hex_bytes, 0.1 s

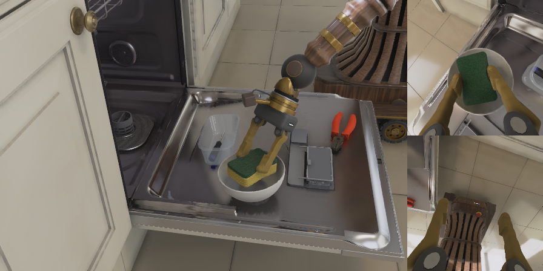R 209 360 1450, 0 100 0, 20 0 98, 100. L 79 593 742, -47 80 -37, -59 2 80, 50. Camera 687, -3 58 82, 100 5 0

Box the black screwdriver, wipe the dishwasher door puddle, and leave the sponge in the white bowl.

8008008008008008000007C07FE86780080080081E
